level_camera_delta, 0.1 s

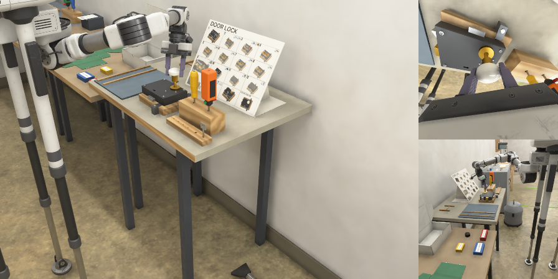R -140 681 1653, -10 95 -31, 95 0 -31, 46. Base. Camera 1691, 0 51 86, 100 0 0

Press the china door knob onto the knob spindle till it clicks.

R499506500500500500490
